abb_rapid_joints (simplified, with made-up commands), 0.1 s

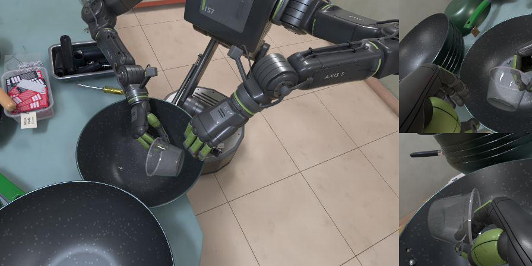R joints 52 31 -70 99 39 -26 88, 515 64 82, -4 85 -52, 99 9 6, 0, tips 15 40 124, 24 54 125, 6 54 125, -10 43 56, -22 42 51. L joints 124 46 -120 99 104 -47 15, 534 170 232, 0 -1 -100, -82 57 0, 26, tips 15 -26 124, 21 -67 125, 4 -67 125, -12 -68 121, -28 -70 109. Torso joints 275. Camera 849 244 750, -53 -15 -83, -48 86 16
T_ROB_R: MoveAbsJ [51.5,31.4,-70.4,99.2,38.8,-26.1,87.7], v10, fine, tool0;
T_ROB_R: g_MoveTo 0.0;
T_ROB_R: Set_thumb [14.7,40.2,124.0];
T_ROB_R: Set_index [23.5,54.4,125.2];
T_ROB_R: Set_middle [6.0,53.7,125.2];
T_ROB_R: Set_ring [-10.1,43.2,55.7];
T_ROB_R: Set_little [-21.8,41.8,51.2];
T_ROB_L: MoveAbsJ [124.3,46.3,-119.8,99.1,103.7,-46.8,14.5], v10, fine, tool0;
T_ROB_L: g_MoveTo 26.3;
T_ROB_L: Set_thumb [14.8,-26.0,124.0];
T_ROB_L: Set_index [20.7,-67.3,125.0];
T_ROB_L: Set_middle [3.9,-67.1,125.3];
T_ROB_L: Set_ring [-12.2,-67.8,121.3];
T_ROB_L: Set_little [-27.5,-69.9,109.4];
Set_torso [275.0];

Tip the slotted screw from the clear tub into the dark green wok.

T_ROB_R: MoveAbsJ [51.4,31.5,-70.3,99.2,38.7,-25.9,87.8], v10, fine, tool0;
T_ROB_R: g_MoveTo 0.1;
T_ROB_R: Set_thumb [16.0,53.2,119.2];
T_ROB_R: Set_index [22.3,48.6,123.0];
T_ROB_R: Set_middle [5.6,47.5,122.2];
T_ROB_R: Set_ring [-10.2,43.5,55.5];
T_ROB_R: Set_little [-21.1,40.9,52.1];
T_ROB_L: g_MoveTo 26.0;
T_ROB_L: Set_thumb [15.0,-25.9,124.4];
T_ROB_L: Set_index [20.7,-67.2,125.0];
T_ROB_L: Set_middle [3.1,-66.8,125.0];
T_ROB_L: Set_little [-27.9,-69.4,109.6];
